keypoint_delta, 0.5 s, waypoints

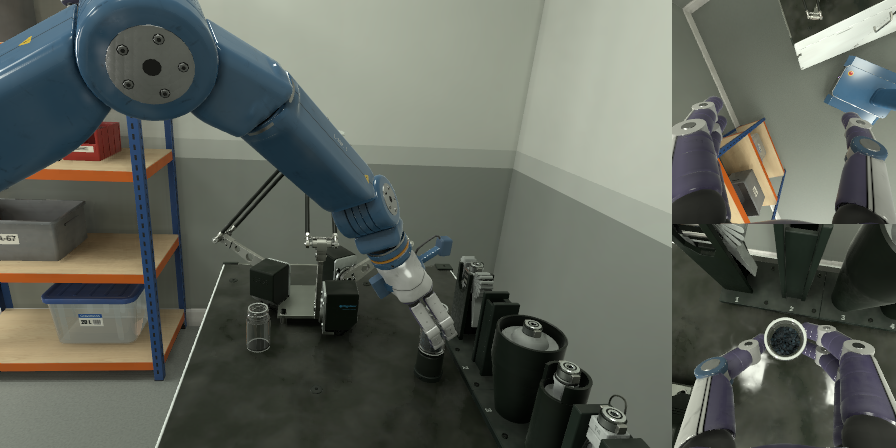R 166 371 588, 51 85 16, 30 0 -95, 32, tips 0 -24 145, 12 25 147, -12 25 147. L -473 -3 982, 29 95 11, -32 20 -93, 126, tips 0 75 145, 12 -74 147, -12 -74 147. Camera 460, 2 34 94, 100 -5 0

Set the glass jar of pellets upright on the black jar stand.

R502505500503501486494501514t500515495i500487497m500487497 L500500500
